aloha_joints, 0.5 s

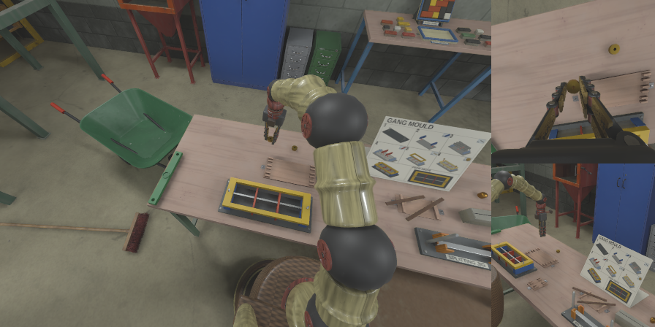R joints -24 32 22 70 0 55 -152, 673 280 129, 1 0 -100, -8 -100 0, 27. Torso joints 255. Base. Camera 46 216 872, 51 16 -85, 30 -95 0
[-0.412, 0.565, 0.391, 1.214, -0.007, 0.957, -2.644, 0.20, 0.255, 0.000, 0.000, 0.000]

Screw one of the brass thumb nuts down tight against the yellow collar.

[-0.555, 0.352, 0.487, 1.459, 0.001, 0.839, -2.831, 0.13, 0.255, 0.000, 0.000, 0.000]
